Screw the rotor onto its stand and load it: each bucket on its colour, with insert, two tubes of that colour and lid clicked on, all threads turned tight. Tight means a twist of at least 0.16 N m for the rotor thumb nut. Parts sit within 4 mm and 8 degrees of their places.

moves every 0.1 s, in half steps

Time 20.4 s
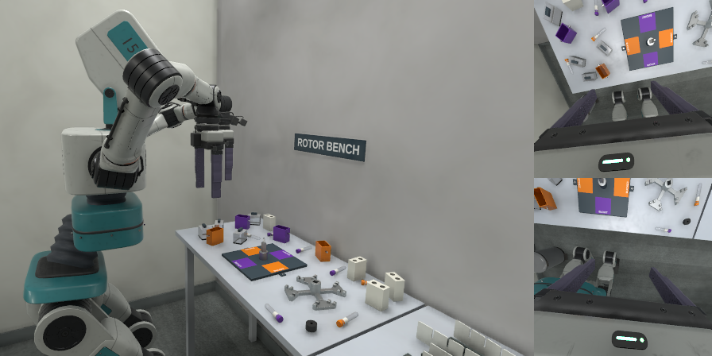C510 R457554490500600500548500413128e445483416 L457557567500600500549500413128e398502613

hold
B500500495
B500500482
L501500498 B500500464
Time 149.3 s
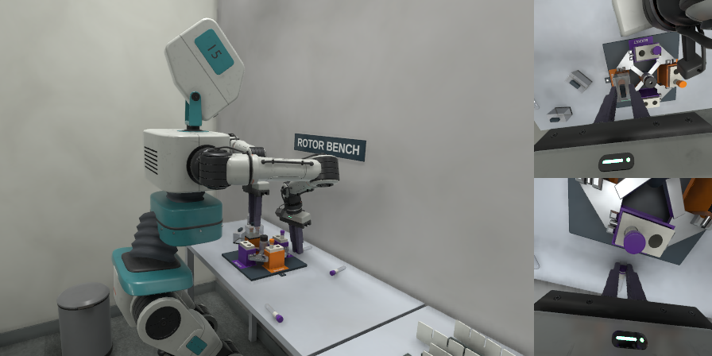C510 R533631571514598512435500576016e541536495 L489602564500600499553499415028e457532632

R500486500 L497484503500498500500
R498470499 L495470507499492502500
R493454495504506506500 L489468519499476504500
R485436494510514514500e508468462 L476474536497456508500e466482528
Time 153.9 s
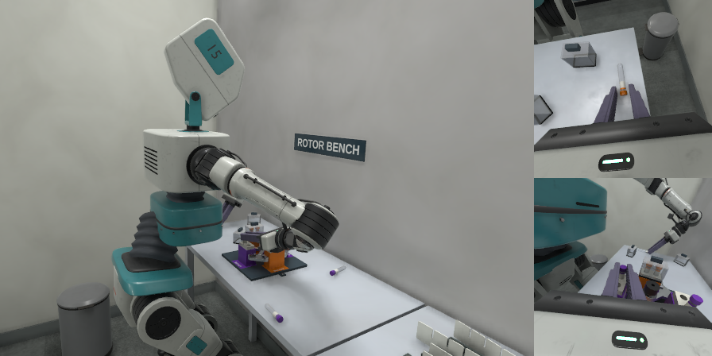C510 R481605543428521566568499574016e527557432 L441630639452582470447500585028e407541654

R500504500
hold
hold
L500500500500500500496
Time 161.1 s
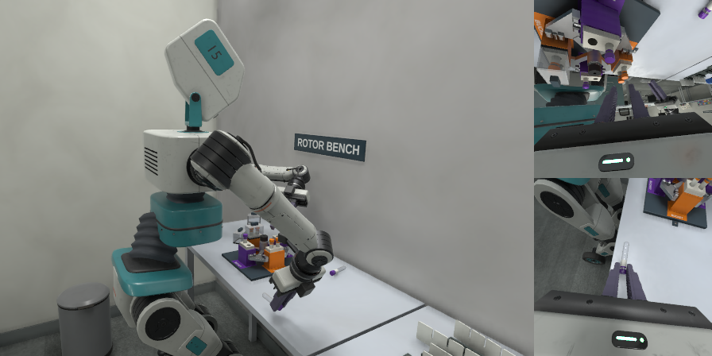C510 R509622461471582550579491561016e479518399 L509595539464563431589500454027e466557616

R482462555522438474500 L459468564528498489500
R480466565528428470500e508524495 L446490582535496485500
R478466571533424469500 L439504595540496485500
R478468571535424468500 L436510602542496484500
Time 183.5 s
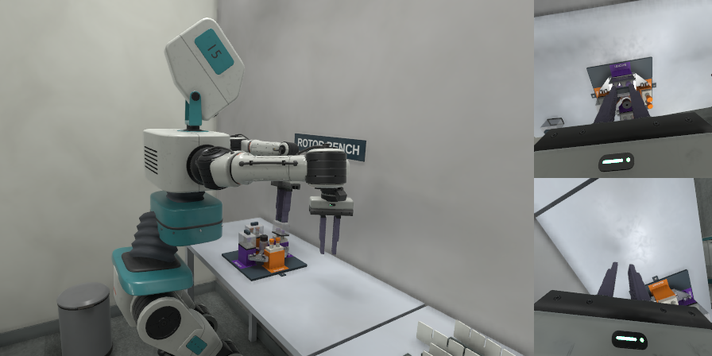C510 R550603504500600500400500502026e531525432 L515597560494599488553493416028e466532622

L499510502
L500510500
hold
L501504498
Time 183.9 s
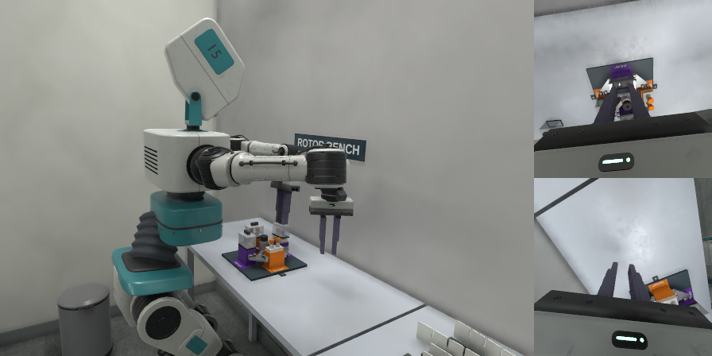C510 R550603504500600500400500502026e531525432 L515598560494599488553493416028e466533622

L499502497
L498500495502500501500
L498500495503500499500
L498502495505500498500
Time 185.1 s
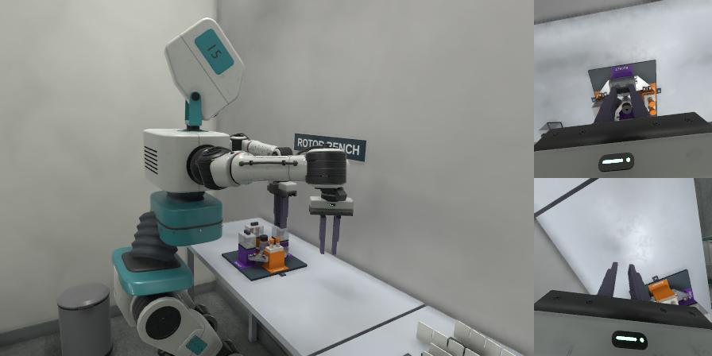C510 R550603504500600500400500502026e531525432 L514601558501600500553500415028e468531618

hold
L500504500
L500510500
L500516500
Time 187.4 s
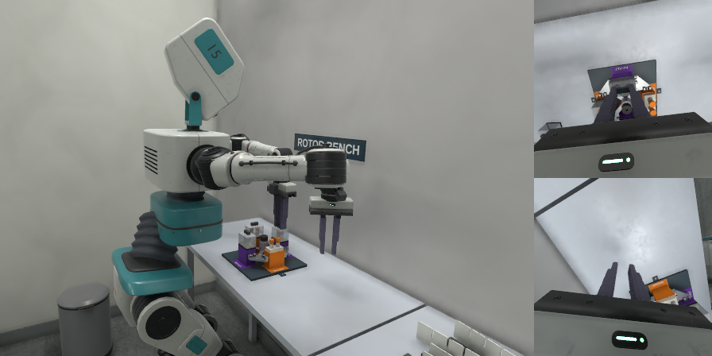C510 R550603504500600500400500502026e531525432 L514602558501600500553500415028e468531618

hold
hold
L500502500500500500517
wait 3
L500500500
hold
L500498500
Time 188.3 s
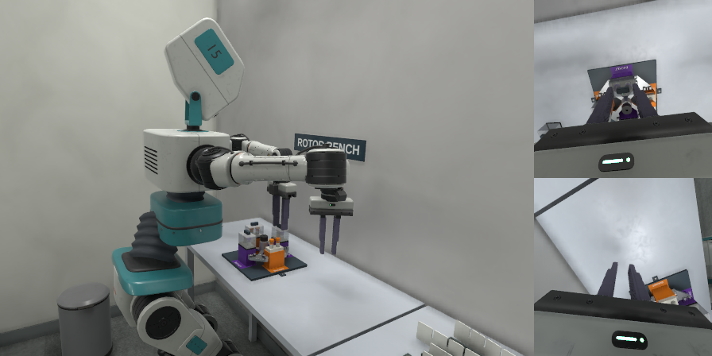C510 R550603504500600500400500502026e531525432 L514602558501600500553500415045e468532618

L500496500
L500490500
L497476501
L492460504
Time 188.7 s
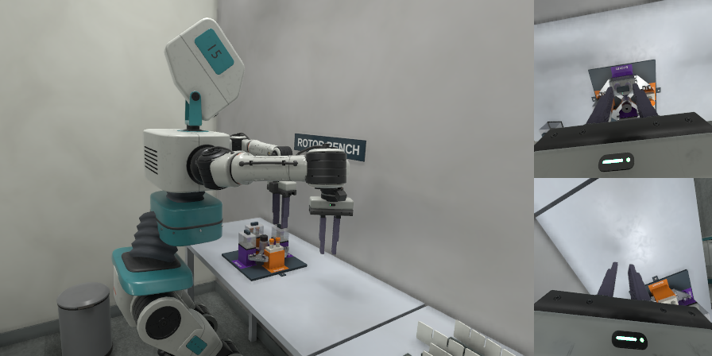C510 R550603504500600500400500502026e531525432 L513599558501600500553500415045e468530619

L479454511499500504500e489472513
L462458522498502506500e476474530
L437478537497502509500
L419500547494502511500
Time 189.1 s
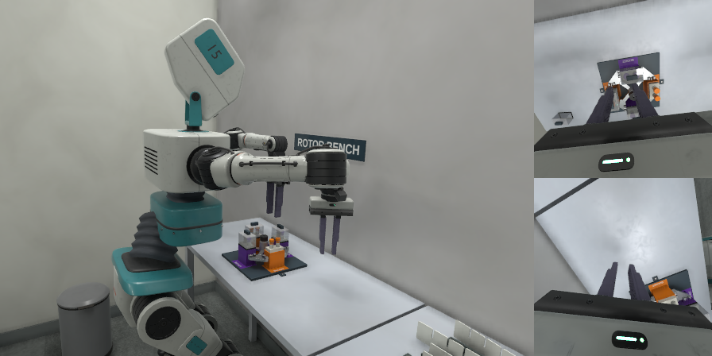C510 R550603504500600500400500502026e531525432 L505591563497600498552500415045e463526625

L407514555493504512500
L400522557493504514500
L400524557494504515500
L399524559494504517500
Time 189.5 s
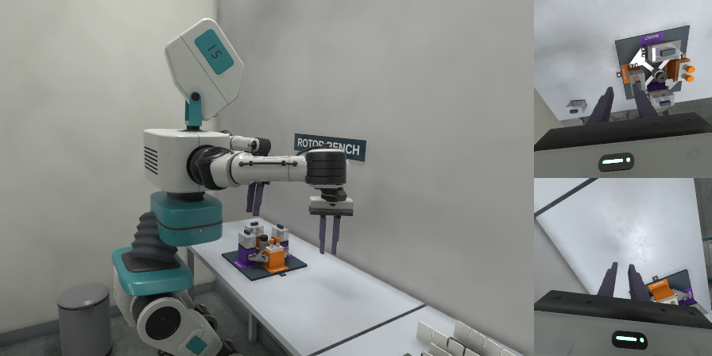C510 R550603504500600500400500502026e531525432 L484595575488599493550500413045e447530640

L397524558494504517500
L397524558493504514500e402514545
L399522559493504514500
L400522557493504514500
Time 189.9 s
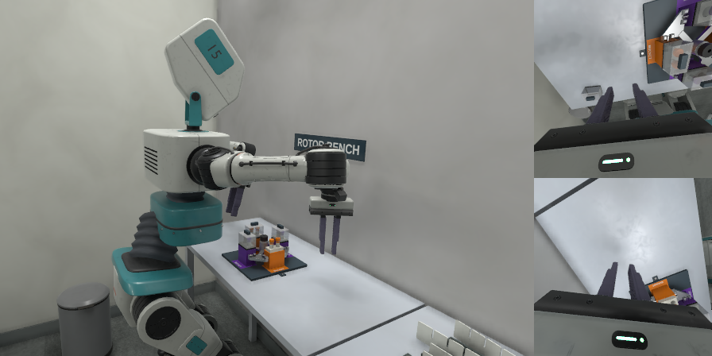C510 R550603504500600500400500502026e531525432 L461600589478597488547500412045e425534651

L400524557494504515500
L402522557494504515500
L410522552493504514500
L424524544494502511500
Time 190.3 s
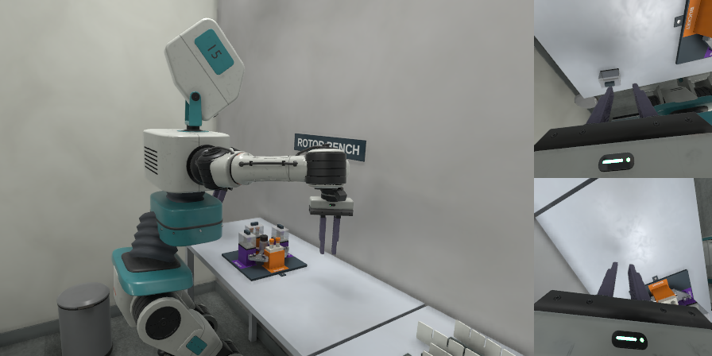C510 R550603504500600500400500502026e531525432 L440605601467593483545499411045e400537654

L448524532497502508500
L470520519500502506500
L486514508
L497506503
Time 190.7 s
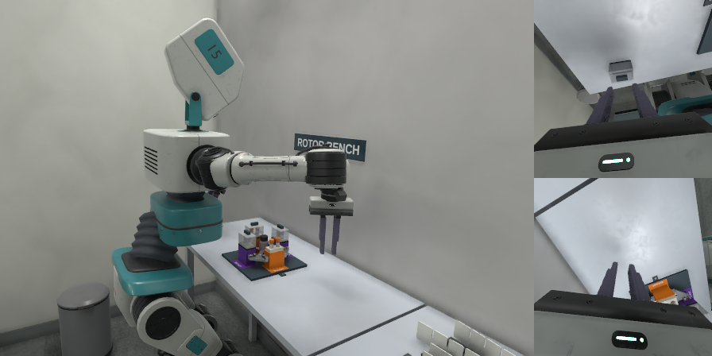C510 R550603504500600500400500502026e531525432 L432609605464591482544500410045e391538653

L500502500
hold
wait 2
L500504500
L500510500
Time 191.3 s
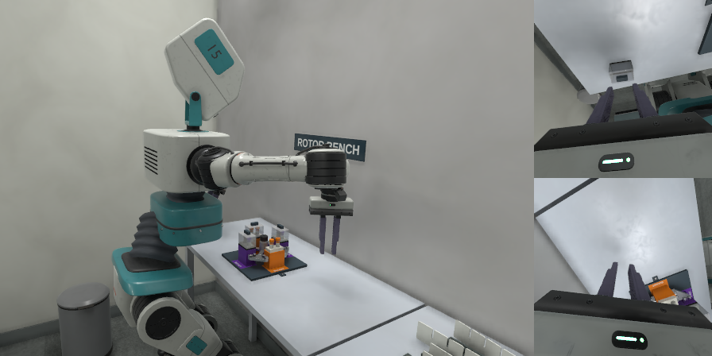C510 R550603504500600500400500502026e531525432 L432610605463591482544500410045e391539653

L500522500
L501532498
L501534498
L500528500e504500501
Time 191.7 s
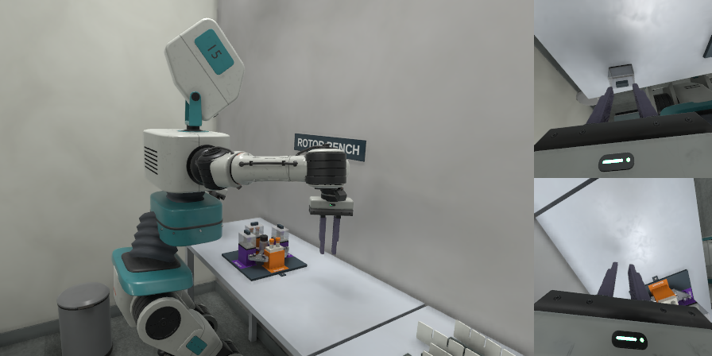C510 R550603504500600500400500502026e531525432 L432616605463591482544500410045e392541653

L501518503
L502508501
hold
hold
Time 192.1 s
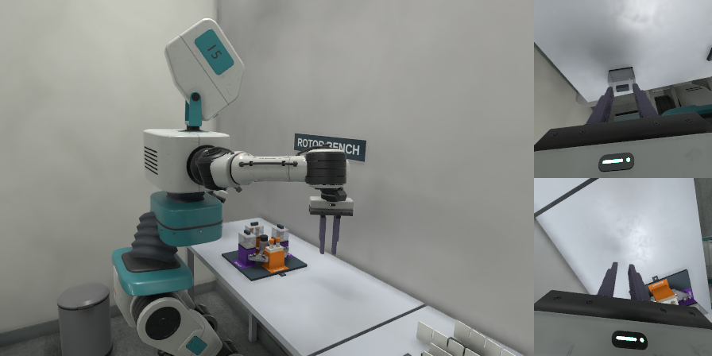C510 R550603504500600500400500502026e531525432 L432618605463591482544500410045e392540653

hold
L500500500498498499477
hold
L500500500500500500500
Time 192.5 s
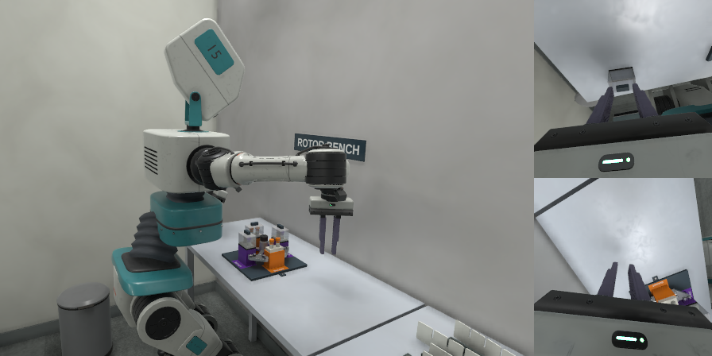C510 R550603504500600500400500502026e531525432 L432618605464591481545499411045e392540653

hold
hold
hold
L500498500
L500496500
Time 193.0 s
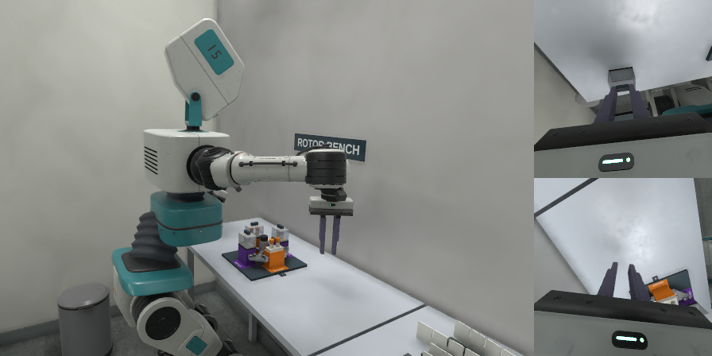C510 R550603504500600500400500502026e531525432 L432618605464591482544500410028e392540653

L503488497500498500490
L507476492501494498500
L520460482503486499500
L535446468503476497500
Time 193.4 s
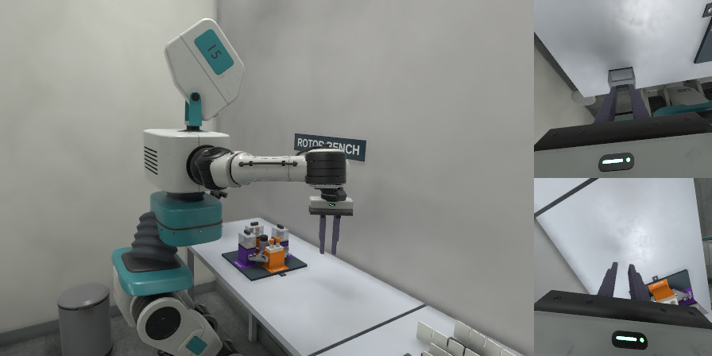C510 R550603504500600500400500502026e531525432 L435611602466592480552500414028e393539653

L552436453504466495500
L562430442502456494500
L570428437501452496500
L573428435501450496500e562468500
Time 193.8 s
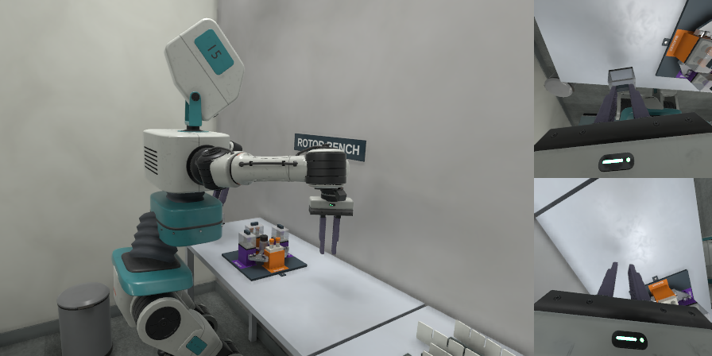C510 R550603504500600500400500502026e531525432 L449596589477594474577500436028e404535654

L573428435499448497500e564462494
L571428435497448497500e558464492
L572432433494450498500e561462486
L574440432494450498500
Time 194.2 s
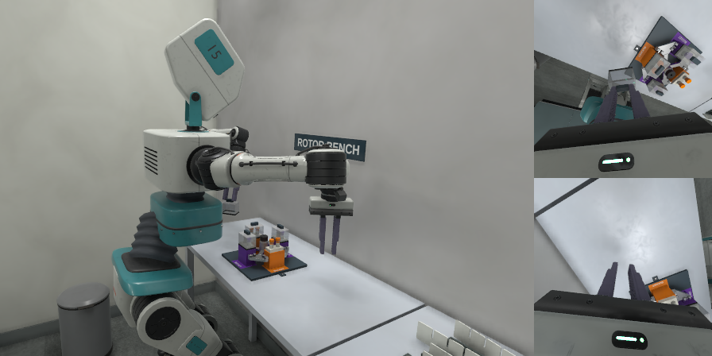C510 R550603504500600500400500502026e531525432 L465580575491594466595499470028e418526652

L580460429494448500500
L583482426491448501500
L586502423489450500500
L589516422489450500500e569492468
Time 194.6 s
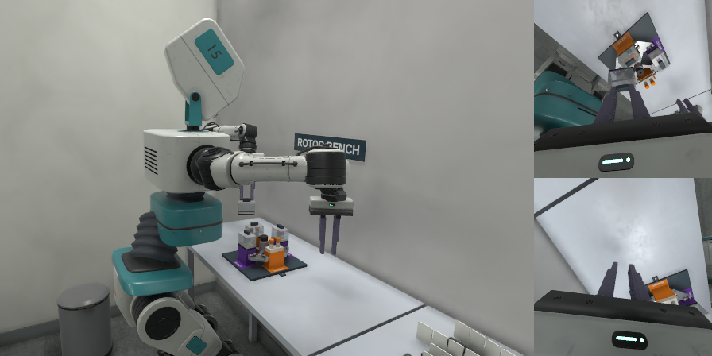C510 R550603504500600500400500502026e531525432 L484577558504591460600499508028e435521646

L589522420487450501500e570494462
L589524422485452501500
L582530428487456501500
L572536437487460501500
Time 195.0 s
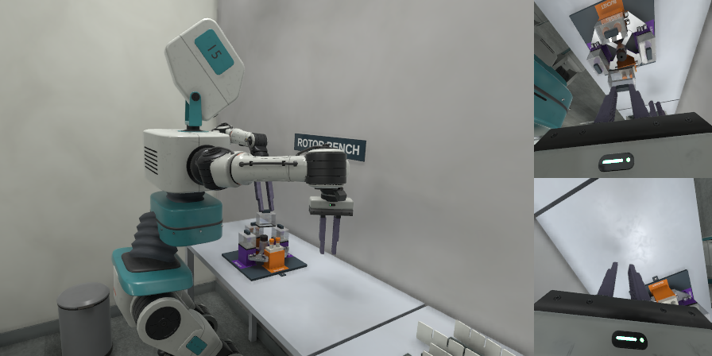C510 R550603504500600500400500502026e531525432 L502583541517588455591504542028e450521637

L555542454489470500500
L533548474494482500500
L517546489496490499500
L505536498498496499500
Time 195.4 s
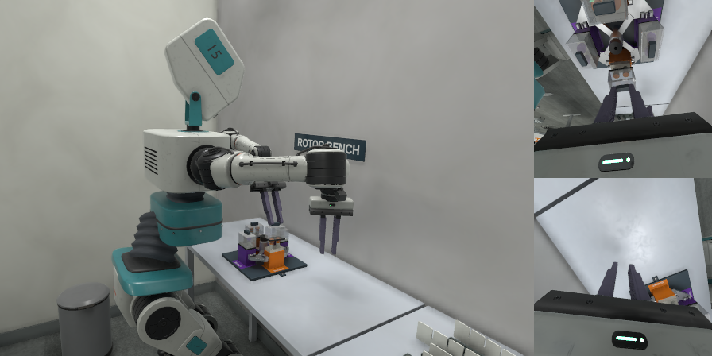C510 R550603504500600500400500502026e531525432 L509592535522585453585507553028e457526632

L500526500
L499514502
L499506502
hold
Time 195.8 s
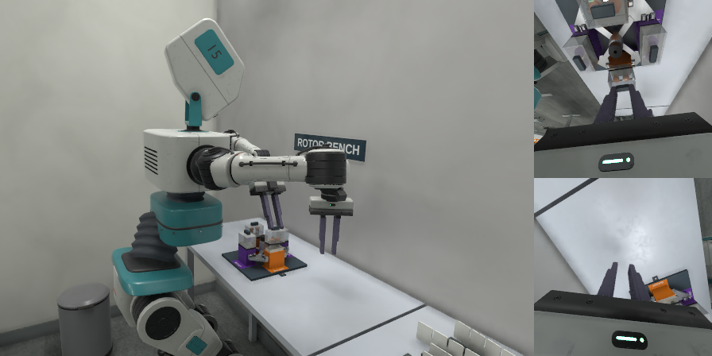C510 R550603504500600500400500502026e531525432 L509595535522585453585507553028e457528632

hold
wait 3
L501504498
L501508498
L501510498502500501500
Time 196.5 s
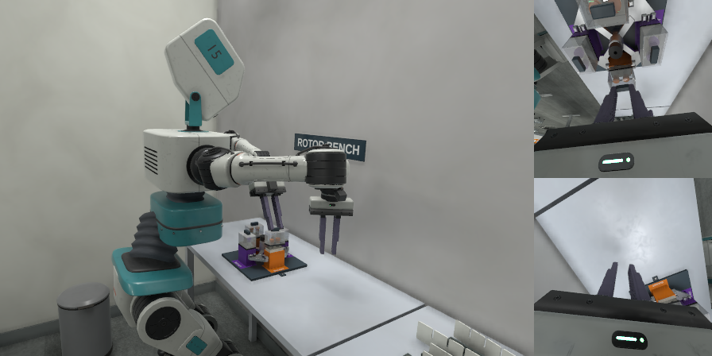C510 R550603504500600500400500502026e531525432 L509596535522585453585507553028e457528632

L500508500
L500506500
L498504499
L499502497
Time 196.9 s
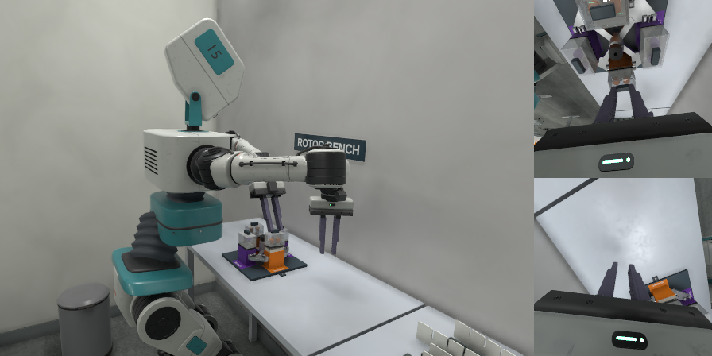C510 R550603504500600500400500502026e531525432 L509598535522586454585507553028e458529631

L500500496
L500500494503500499500e508490490
L498502493506500500500e511482487
L498504493510500502500
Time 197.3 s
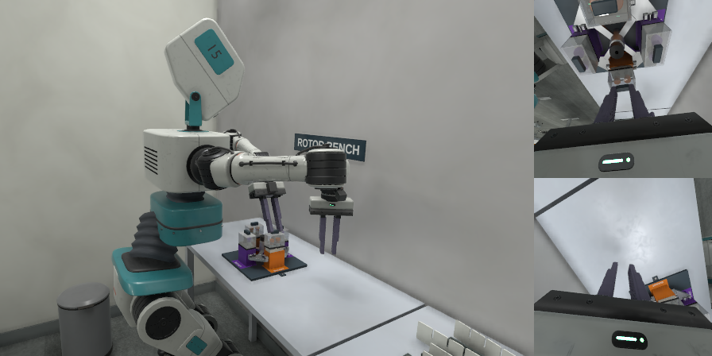C510 R550603504500600500400500502026e531525432 L509598534522587456585505553028e459527629

L500506494515500501500
L500506494515500499500
L502506494513500500500
L501506498506500500500
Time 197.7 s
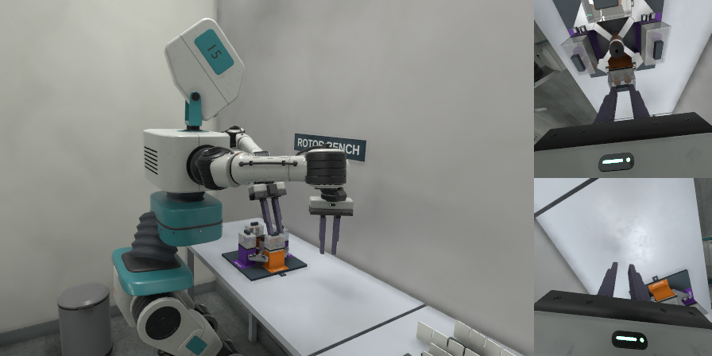C510 R550603504500600500400500502026e531525432 L509599532522591466585500553028e464523623

L500506500
hold
hold
hold
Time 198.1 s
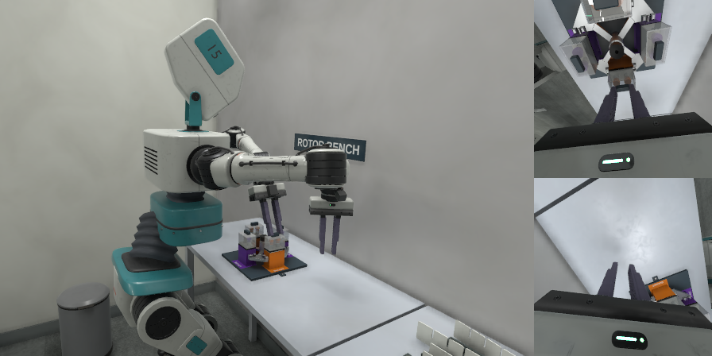C510 R550603504500600500400500502026e531525432 L509600532522591466585500553028e464523623

hold
L500504500
L500510500
L500516500
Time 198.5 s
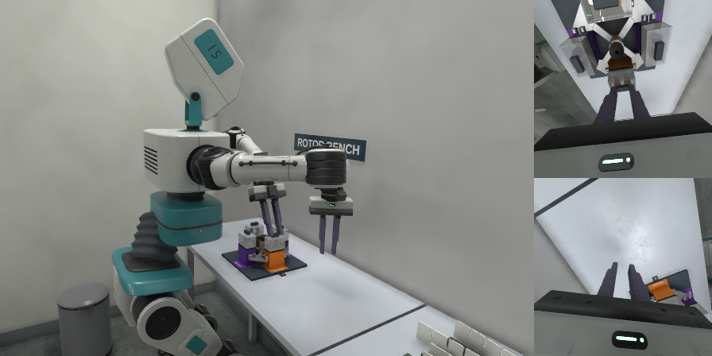C510 R550603504500600500400500502026e531525432 L509600532522591466585500553028e464523623

L499524502
L499530502
L499532502
L499532502
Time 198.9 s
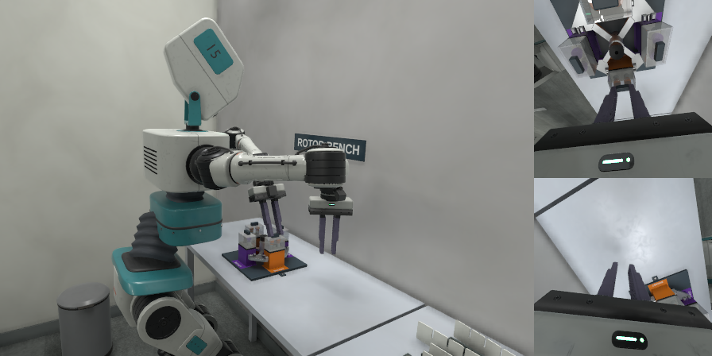C510 R549603504500600500400500502026e531525432 L509601532523591465585499553028e464524623

L499530502
L499520502
L499506502
L497496501
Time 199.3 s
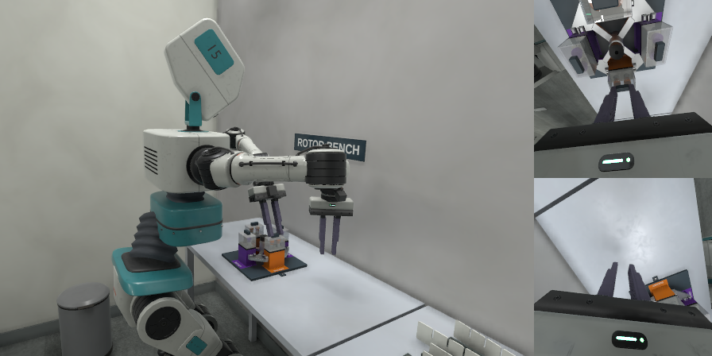C510 R550604504500600500400500502026e531525432 L509601532522591465585500553028e464524624

L498488499
L501486498
hold
hold
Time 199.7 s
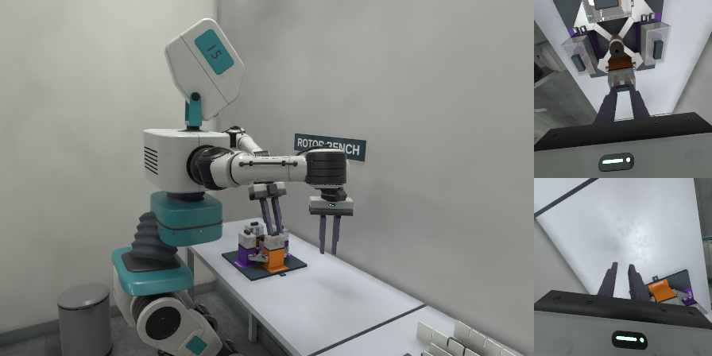C510 R550603504500600500400500502026e531525432 L509599532522591466585500553028e464523623

hold
L500502500
L502508501
L502508501
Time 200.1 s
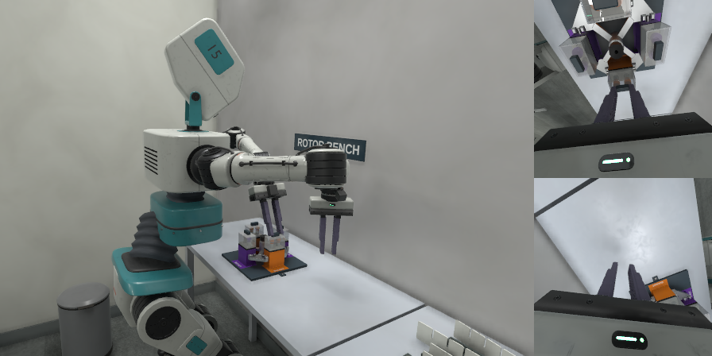C510 R550603504500600500400500502026e531525432 L509600532522591466585500553028e464523623

L500506500
hold
hold
hold
L499502502500500500540
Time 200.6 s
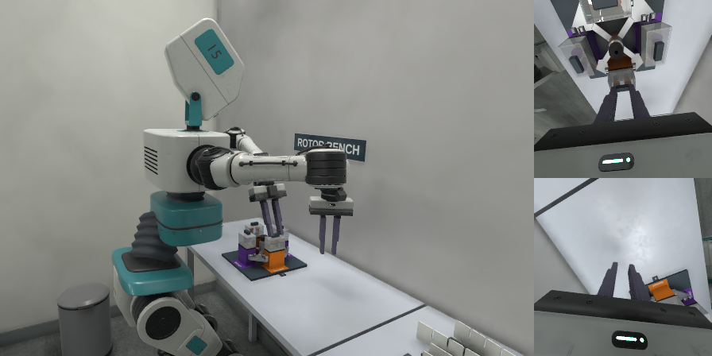C510 R550603504500600500400500502026e531525432 L509601532522591466585499553028e464524623

L499502502500500500540
L500500500502500501540
L500500500502500501540
hold
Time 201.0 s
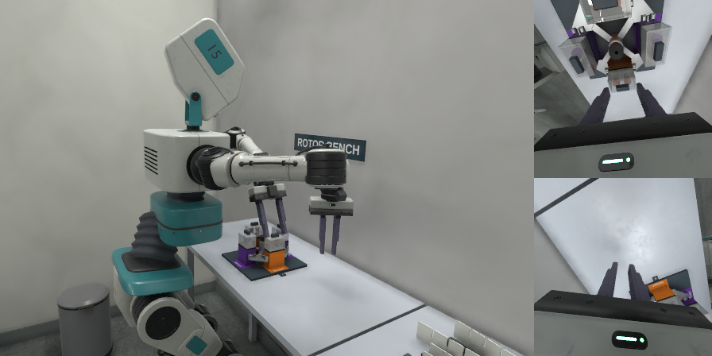C510 R550603504500600500400500502026e531525432 L509601532522591466585499553063e464524623

hold
hold
L500496500
L499488502
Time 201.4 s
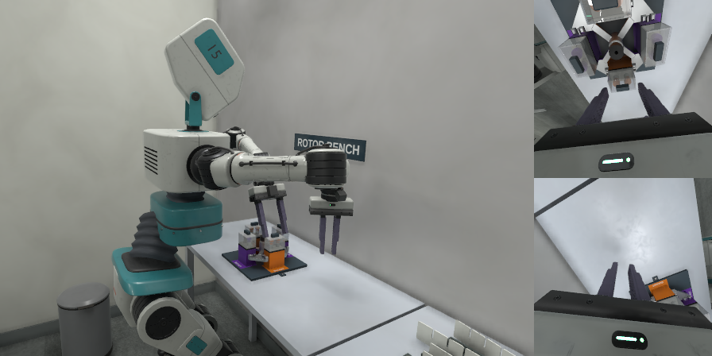C510 R550603504500600500400500502026e531525432 L509600532522591466585499553070e464524623

L498474506
L493466519501496503500
L487466540504492508500
L483476564507488511500
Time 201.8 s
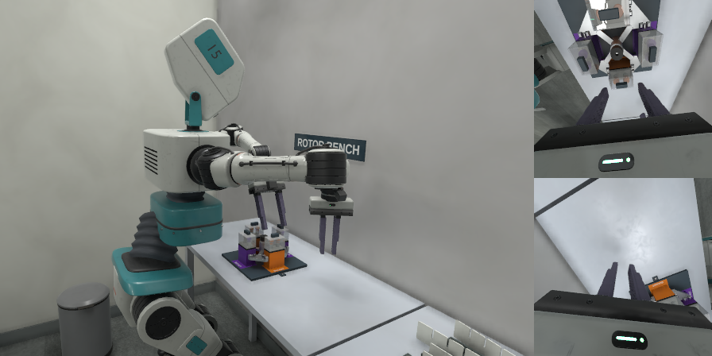C510 R550603504500600500400500502026e531525432 L508594537521592468583501556070e461520626

L477492585510486512500e458478538
L469506600512482515500e452484542
L467512605512480515500e447492544
L469514608513480516500e449494539
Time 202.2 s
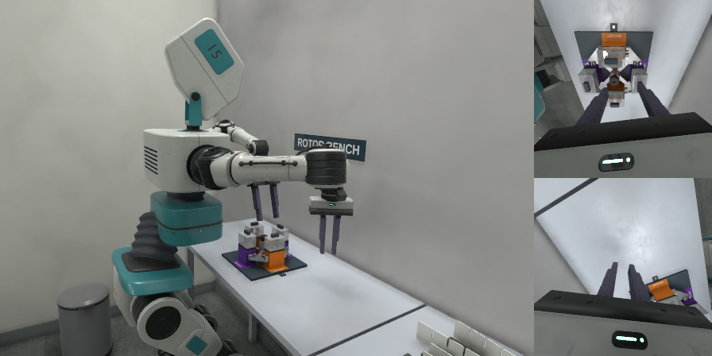C510 R550603504500600500400500502026e531525432 L501594558515596477575504566070e450517636

L470512608513480516500e448494536
L469512608514480514500
L469512608515480512500
L469514606515480512500
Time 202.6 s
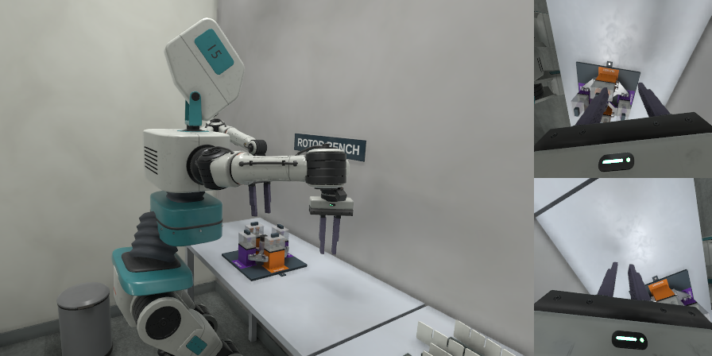C510 R550603504500600500400500502026e531525432 L495597582508599489563504578070e438516643

L471516600515482512500
L474520586514484509500
L481522563510488508500e478500509
L487520540507492505500
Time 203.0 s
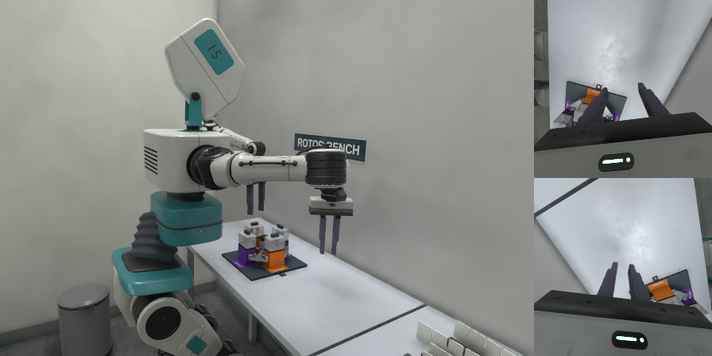C510 R550603504500600500400500502026e531525432 L489601601501600498553501585070e430517647

L495512519504496501500
L498506506
hold
hold
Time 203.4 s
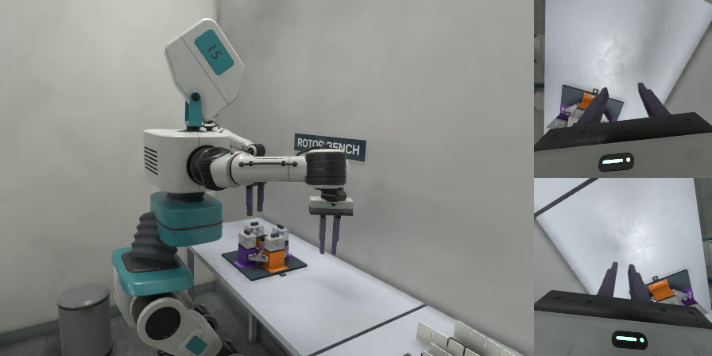C510 R550603504500600500400500502026e531525432 L488603604500600500551500586070e429518648

hold
hold
hold
hold
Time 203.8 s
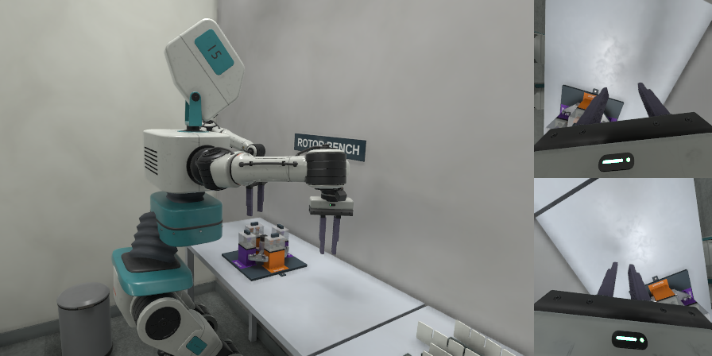C510 R550603504500600500400500502026e531525432 L488603604500600500551500586070e429518648

hold
hold
hold
hold
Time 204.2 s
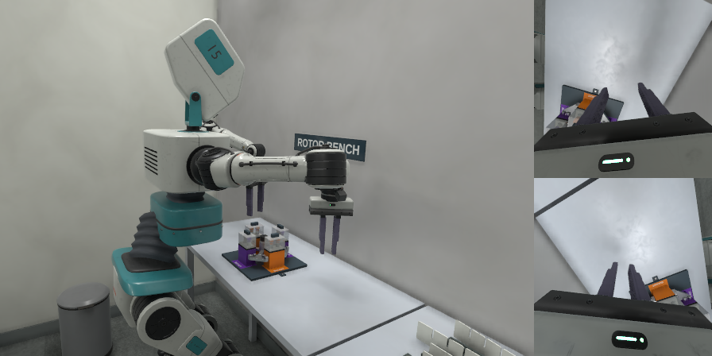C510 R550603504500600500400500502026e531525432 L488603604500600500551500586070e429518648

done
